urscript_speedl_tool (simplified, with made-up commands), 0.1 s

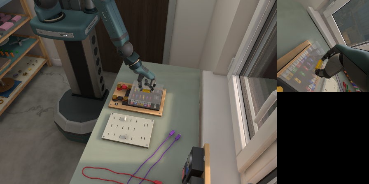R 37 747 712, -6 96 -26, 97 0 -23, 21, tips 15 22 124, 16 71 125, 6 45 63. Base. Camera 1533, 0 73 68, 100 1 0

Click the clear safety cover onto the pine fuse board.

speedl(in_tool([0.003, -0.002, 0.022, 0.00, 0.00, 0.00]), a=5)
rq_move(238)
set_thumb([0.000, 0.000, 0.000])
set_index([0.000, 0.000, 0.000])
set_middle([0.000, 0.000, 0.000])
set_base([0.000, 0.000, 0.00])
